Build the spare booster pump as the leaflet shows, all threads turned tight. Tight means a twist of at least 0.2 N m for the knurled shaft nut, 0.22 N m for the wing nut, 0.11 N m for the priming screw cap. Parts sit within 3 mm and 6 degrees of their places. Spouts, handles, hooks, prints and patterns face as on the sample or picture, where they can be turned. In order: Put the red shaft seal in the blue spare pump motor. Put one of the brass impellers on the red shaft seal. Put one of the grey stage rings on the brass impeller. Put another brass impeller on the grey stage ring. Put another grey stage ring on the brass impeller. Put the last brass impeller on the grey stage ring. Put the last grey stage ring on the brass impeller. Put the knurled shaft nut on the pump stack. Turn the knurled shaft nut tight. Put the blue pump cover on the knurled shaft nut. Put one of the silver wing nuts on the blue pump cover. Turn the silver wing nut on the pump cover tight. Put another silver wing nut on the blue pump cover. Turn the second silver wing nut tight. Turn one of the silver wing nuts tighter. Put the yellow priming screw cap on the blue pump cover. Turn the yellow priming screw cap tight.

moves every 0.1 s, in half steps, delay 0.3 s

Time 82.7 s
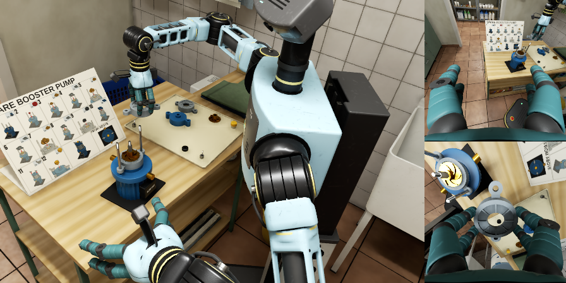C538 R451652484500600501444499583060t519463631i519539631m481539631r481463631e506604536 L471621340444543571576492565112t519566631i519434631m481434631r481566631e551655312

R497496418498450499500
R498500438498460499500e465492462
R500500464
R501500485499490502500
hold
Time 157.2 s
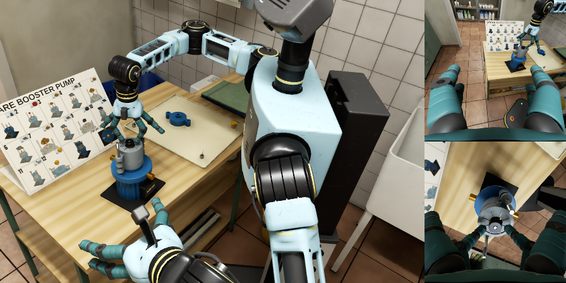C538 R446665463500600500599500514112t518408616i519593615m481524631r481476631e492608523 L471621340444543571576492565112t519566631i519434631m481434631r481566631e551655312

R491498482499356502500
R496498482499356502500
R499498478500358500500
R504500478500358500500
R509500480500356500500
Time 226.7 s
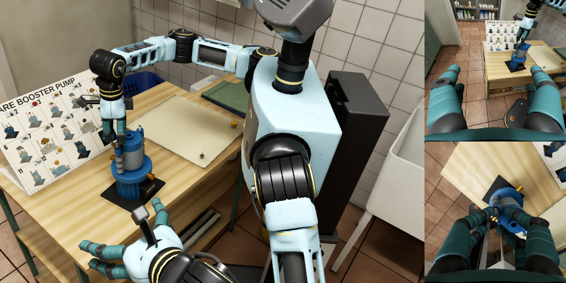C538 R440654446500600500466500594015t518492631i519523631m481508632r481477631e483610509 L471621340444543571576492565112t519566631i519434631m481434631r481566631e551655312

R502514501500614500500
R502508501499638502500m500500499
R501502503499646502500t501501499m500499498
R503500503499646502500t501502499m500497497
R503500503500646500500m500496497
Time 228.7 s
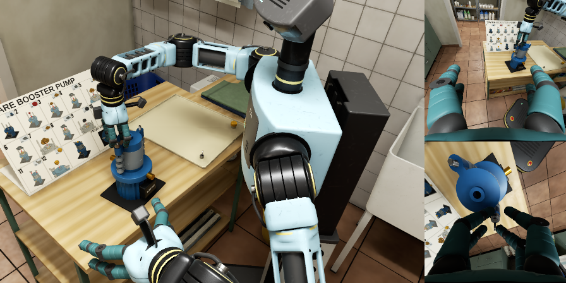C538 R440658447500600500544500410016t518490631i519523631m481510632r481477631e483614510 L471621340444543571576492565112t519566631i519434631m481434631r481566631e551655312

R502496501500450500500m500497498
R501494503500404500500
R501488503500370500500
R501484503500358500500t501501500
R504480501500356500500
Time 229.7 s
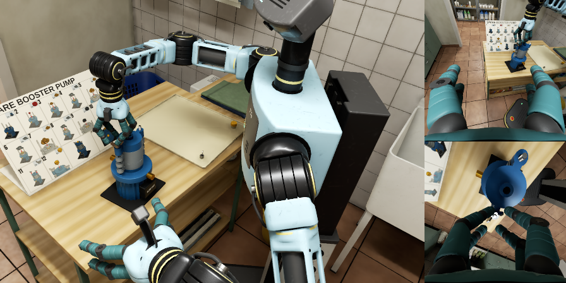C538 R440654447500600501599500513014t519492631i519523631m481508631r481477631e483611509 L471621340444543571576492565112t519566631i519434631m481434631r481566631e551655312

R503500503500356500500
R504498501500356500500
R504498501500354500500
R502500501498354499500
R501510503498354499500
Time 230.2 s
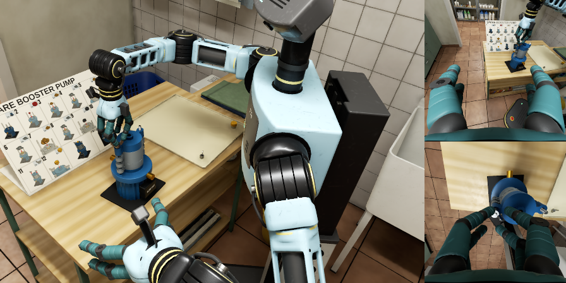C538 R440654447500600501532499595014t519492631i519523631m481508631r481477631e482611509 L471621340444543571576492565112t519566631i519434631m481434631r481566631e551655312

R501518503500372500500
R503524503500454500500
R503522503500548500500e500506500
R501514503500614500500e500500500
R501506503499638502500
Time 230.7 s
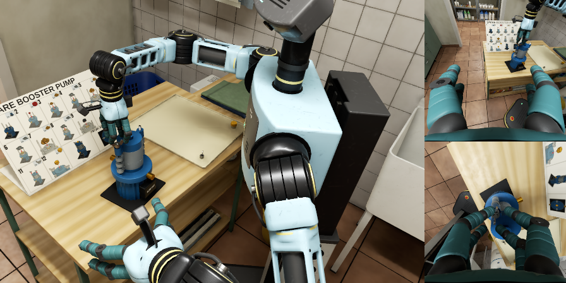C538 R440656446500600500434499575014t519492631i519523631m481508631r481477631e483612509 L471621340444543571576492565112t519566631i519434631m481434631r481566631e551655312

R501502503499644502500
R503500503499646502500t499500499
R503500503500646500500t499501498m500499500
R503500503500646500500m500498500
R502500501500646500500t500503498
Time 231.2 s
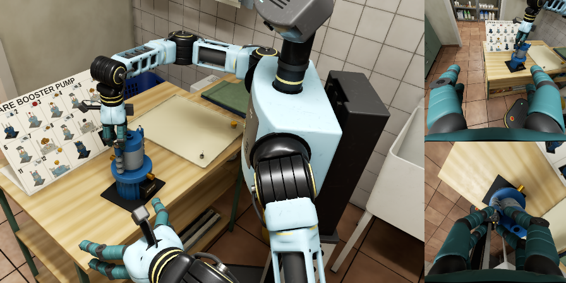C538 R440658446499600500513500599015t519491632i519523631m481509631r481477631e483612510 L471621340444543571576492565112t519566631i519434631m481434631r481566631e551655312

R502498501499646502500t500504498m500497499
R504498501499646502500t501505499
R503498503499646502500t501505500
R503500503500646500500t501504501
R503500503498646499500t501503502m500500499
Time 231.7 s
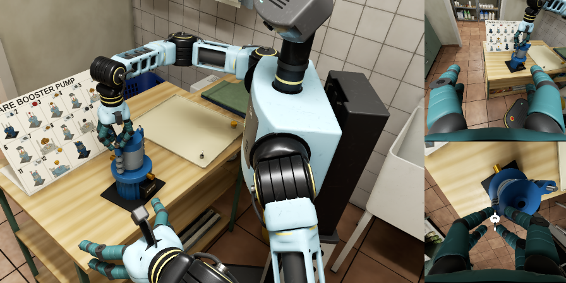C538 R440659446500600501595500531014t518492630i519523631m481508631r481477631e483613510 L471621340444543571576492565112t519566631i519434631m481434631r481566631e551655312

R504500501498646499500t501500501m500502500
R504498501500630500500t500498500m500503500
R502496501500546500500t499497498m500502501
R502494501500452500500t498497497m500500501
R502488501500386500500t498499495m500498500
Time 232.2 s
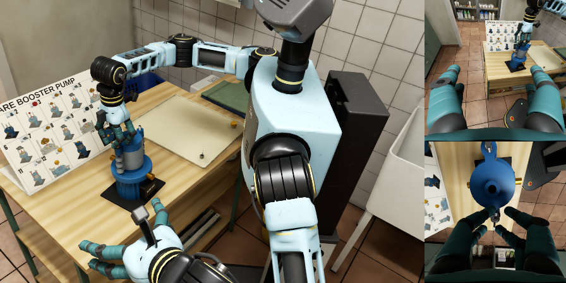C538 R440659447500600500570500428013t520493633i519523631m481508631r481477631e483614509 L471621340444543571576492565112t519566631i519434631m481434631r481566631e551655312

R504484501500362500500t499500499
R503480503500356500500t501501502m500499500
R501478503500354500500
R501484503500354500500t501501501
R502490501500354500500t500501500
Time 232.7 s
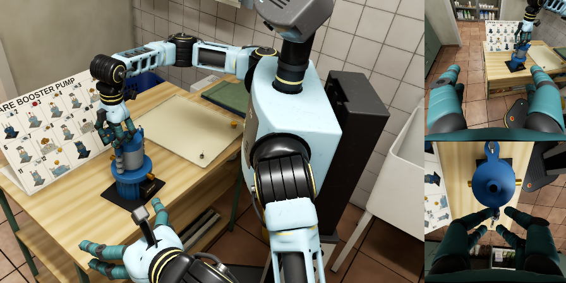C538 R440656446500600500595500469016t517490629i519523631m481508631r481477631e483613509 L471621340444543571576492565112t519566631i519434631m481434631r481566631e551655312

R504496501500354500500
R504498501500354500500
R503500503500354500500
R501500503500354500500
R501500503500354500500
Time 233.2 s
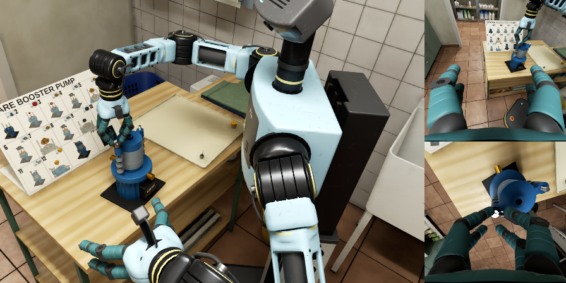C538 R440654446500600500569500572015t518492631i519523631m481508631r481477631e483611509 L471621340444543571576492565112t519566631i519434631m481434631r481566631e551655312

R502500501500356500500
R504508501500356500500
R503516503500362500500
R503516503500404500500
R501508503500452500500
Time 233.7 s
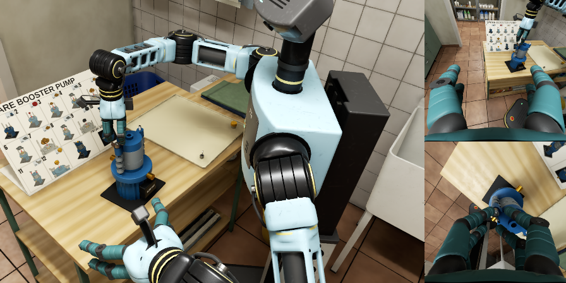C538 R440654446500600501466499594015t518492631i519523631m481508631r481477631e483611509 L471621340444543571576492565112t519566631i519434631m481434631r481566631e551655312

R501502503
hold
hold
R504506501500550500500
R501514503500598500500
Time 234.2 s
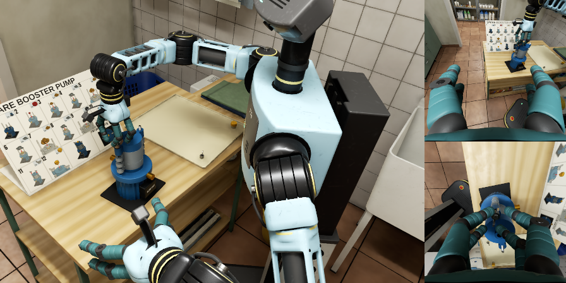C538 R440657447500600501422499563015t518492631i519523631m481508631r481477631e483612510 L471621340444543571576492565112t519566631i519434631m481434631r481566631e551655312

R501512503500632500500
R502506501499642502500m500500499
R504502501499646502500m500499499
R503502503499646502500t501502500m500498498
R501500503500646500500t501503500m500497498e500498500
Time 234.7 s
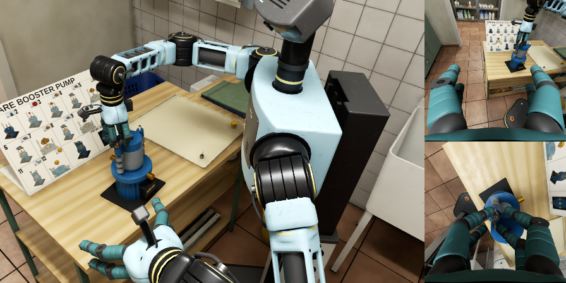C538 R440658447500600501469499595015t518491631i519523631m481509632r481477631e483613509 L471621340444543571576492565112t519566631i519434631m481434631r481566631e551655312

R501500503500646500500m500497498
R501500503500646500500t500504499m500497499
R503500503499646502500m500498501
R503500503499646502500
R503498503499646502500
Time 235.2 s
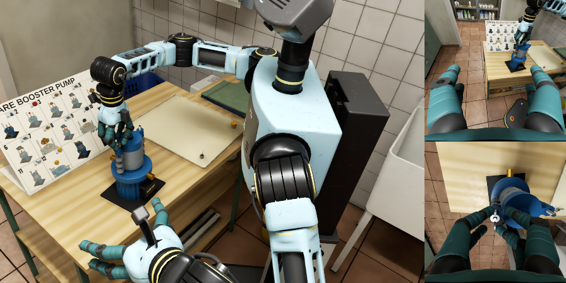C538 R440659446500600501572500569014t519492632i519523631m481507630r481477631e483613509 L471621340444543571576492565112t519566631i519434631m481434631r481566631e551655312

R503498503500646500500t499498500m500502501
R504498501500646500500t499497499m500503500
R504500501498646499500t499496499m500504500
R502500501500630500500m500502499
R501496503500546500500t501502498m500500498
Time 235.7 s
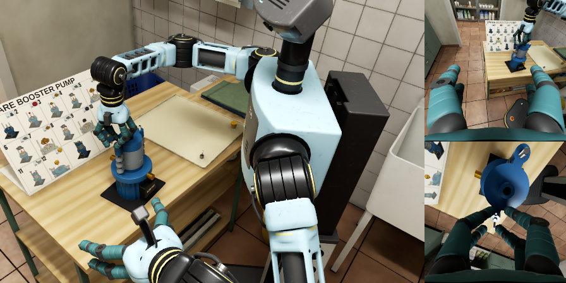C538 R440659447500600501589501455016t518491631i519523631m481509632r481477631e483615509 L471621340444543571576492565112t519566631i519434631m481434631r481566631e551655312

R502494501500452500500t501507499m500496498
R502488501500386500500t502510499m500492497
R504484501500362500500t502510500m500494499
R504480501500356500500m500499501
R503478503500354500500t499499501
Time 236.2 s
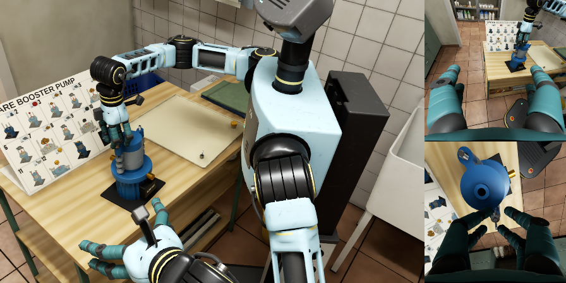C538 R440658447500600501573500432015t519492630i519523631m481510630r481477631e483615509 L471621340444543571576492565112t519566631i519434631m481434631r481566631e551655312

R501484503500354500500t499494501m500502501
R501492503500354500500t499493501
R502496501500354500500
R504498501500354500500
R503498503500354500500
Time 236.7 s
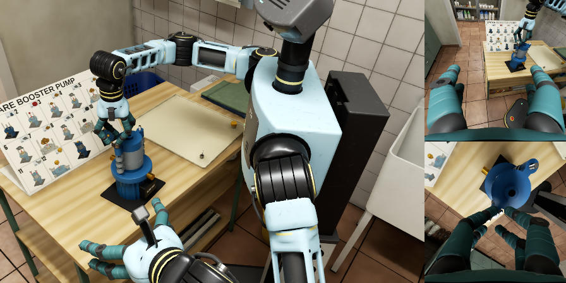C538 R440654447500600500594500535011t519495631i519523631m481507631r481477631e483612509 L471621340444543571576492565112t519566631i519434631m481434631r481566631e551655312

R503498503500354500500
R501500503500354500500
R501502503500356500500
R502510501500356500500
R502516501500372500500
